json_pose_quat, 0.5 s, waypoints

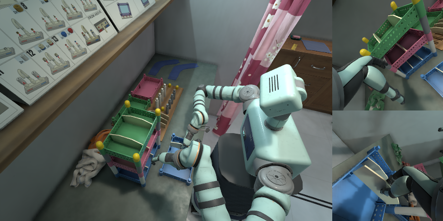R 400 5 100, 26 -1 -97, 28 96 6, 0, tips 12 31 105, 20 42 106, 5 45 105. L 469 212 304, 0 -1 -100, -100 8 0, 81, tips 13 10 103, 20 -89 104, 6 -90 105. Base. Camera 444 461 935, 9 -64 -76, -98 -18 3
{"right": {"position": [0.400, 0.005, 0.100], "rotation": [0.129, 0.145, 0.981, 0.014], "gripper": 0.000, "thumb": [0.012, 0.031, 0.105], "index": [0.020, 0.042, 0.106], "middle": [0.005, 0.045, 0.105]}, "left": {"position": [0.469, 0.212, 0.304], "rotation": [0.002, 0.677, -0.736, 0.002], "gripper": 0.081, "thumb": [0.013, 0.010, 0.103], "index": [0.020, -0.089, 0.104], "middle": [0.006, -0.090, 0.105]}, "base": [0.000, 0.000, 0.000]}

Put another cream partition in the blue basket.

{"right": {"position": [0.399, 0.006, 0.094], "rotation": [0.129, 0.145, 0.981, 0.015], "thumb": [0.015, 0.043, 0.101], "index": [0.019, 0.039, 0.104], "middle": [0.005, 0.040, 0.103]}}
